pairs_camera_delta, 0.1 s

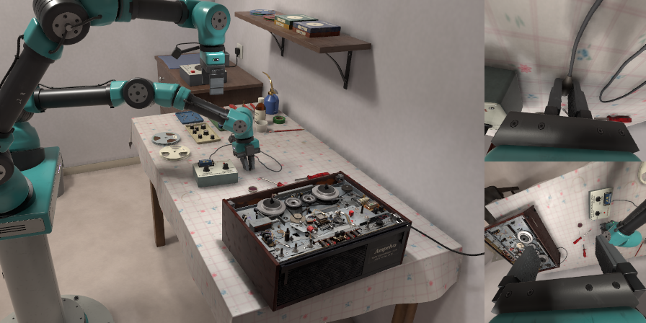R -88 -225 1284, -2 89 46, -28 -45 85, 94. L 25 18 1711, 14 94 32, 92 -24 31, 14. Camera 825, 2 -89 -46

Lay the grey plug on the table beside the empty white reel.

R: position x=+0 y=+0 z=+0 | L: position x=-10 y=-17 z=-6 rotation rx=+0.7 ry=+5.9 rz=+3.3 grip=-14
